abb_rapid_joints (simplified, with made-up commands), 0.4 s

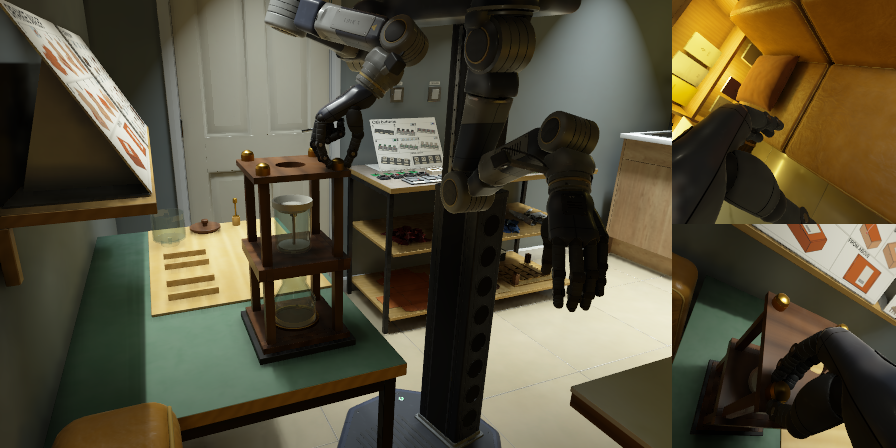R joints -24 103 -105 80 78 -103 132, 390 129 382, 1 0 -100, 86 -52 1, 17, tips 15 30 124, 23 62 125, 6 62 125, -10 43 56, -22 42 51. L joints 83 -6 -7 123 17 -84 -27, 224 481 237, 0 0 -100, -70 -72 0, 96, tips 15 12 123, 21 -106 124, 4 -106 125, -13 -107 122, -28 -104 102. Torso joints 765. Base. Camera 853 857 547, -51 -80 -32, -85 53 0
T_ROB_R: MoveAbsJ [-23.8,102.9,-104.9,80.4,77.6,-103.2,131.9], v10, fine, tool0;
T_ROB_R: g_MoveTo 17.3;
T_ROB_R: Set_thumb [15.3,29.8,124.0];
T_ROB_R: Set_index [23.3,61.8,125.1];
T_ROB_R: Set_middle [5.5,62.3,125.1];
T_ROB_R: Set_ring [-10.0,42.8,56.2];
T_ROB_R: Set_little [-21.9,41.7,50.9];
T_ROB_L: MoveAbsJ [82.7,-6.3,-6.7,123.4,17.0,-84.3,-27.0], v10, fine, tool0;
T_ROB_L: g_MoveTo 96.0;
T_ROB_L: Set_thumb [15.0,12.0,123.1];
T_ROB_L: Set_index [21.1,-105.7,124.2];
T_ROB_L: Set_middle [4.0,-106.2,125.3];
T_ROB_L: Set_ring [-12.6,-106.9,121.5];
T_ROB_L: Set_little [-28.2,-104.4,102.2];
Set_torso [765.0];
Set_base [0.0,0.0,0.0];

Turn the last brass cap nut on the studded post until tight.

T_ROB_R: MoveAbsJ [-22.6,103.5,-104.4,82.6,76.6,-102.0,129.4], v30, fine, tool0;
T_ROB_R: g_MoveTo 4.6;
T_ROB_R: Set_thumb [15.5,28.7,123.9];
T_ROB_R: Set_index [23.5,62.8,125.1];
T_ROB_R: Set_middle [5.5,63.4,125.1];
T_ROB_R: Set_ring [-10.1,43.1,56.1];
T_ROB_R: Set_little [-21.2,40.8,51.6];
T_ROB_L: MoveAbsJ [82.7,-6.3,-6.7,123.4,17.1,-84.3,-27.1], v10, fine, tool0;
Set_base [0.1,0.1,0.0];
